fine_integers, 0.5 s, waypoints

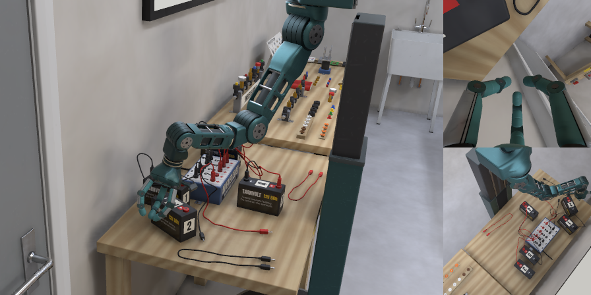R 389 454 123, 16 59 -79, -22 80 56, 26, tips 0 -21 152, 19 11 153, -19 11 153. Base. Camera -135 1632 888, 25 -89 -39, -95 -29 6
38926,45386,12260,-2311,27712,8961,2616,0,-2092,15230,1854,1071,15267,-1888,1090,15283,0,0,0

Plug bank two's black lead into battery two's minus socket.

33787,45655,11042,-11670,27141,6654,2615,0,-2064,15274,1911,1061,15271,-1879,1085,15287,1,0,3
